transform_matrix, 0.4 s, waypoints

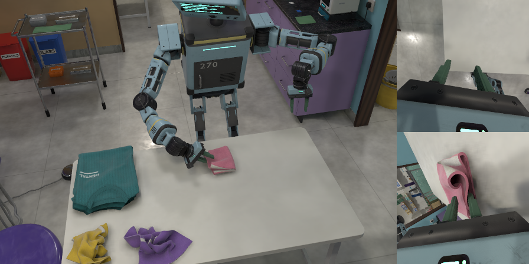R 536 -137 834, -6 78 -62, 5 -62 -78, 24. L 461 326 1007, 17 0 -99, -17 -98 -3, 55. Base. Camera 1867 -353 2172, -75 10 -65, 16 99 -5
right matrix: 0.997 0.048 -0.064 0.536 0.081 -0.622 0.779 -0.137 -0.002 -0.781 -0.624 0.834; gripper: 0.024
left matrix: 0.970 -0.174 0.169 0.461 -0.177 -0.984 0.004 0.326 0.166 -0.034 -0.986 1.007; gripper: 0.055
base: 0.000 0.000 0.000

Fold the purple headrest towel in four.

right matrix: 0.997 0.049 -0.064 0.538 0.081 -0.621 0.780 -0.166 -0.002 -0.783 -0.623 0.841
left matrix: 0.970 -0.173 0.169 0.461 -0.177 -0.984 0.004 0.326 0.165 -0.034 -0.986 1.007
